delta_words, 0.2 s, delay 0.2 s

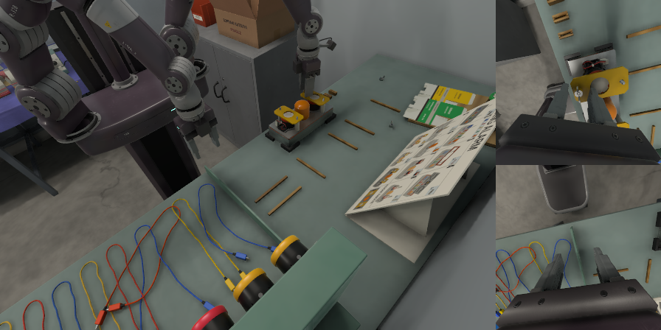R -185 477 492, 0 100 0, 78 0 62, 57. L 144 508 772, 0 100 0, 24 0 -97, 37. Base. Camera 618, -10 75 65, 99 13 0

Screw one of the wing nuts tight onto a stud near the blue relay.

R right 0 tipaway 0 L right 1 near 1 ccw 35 B500500500
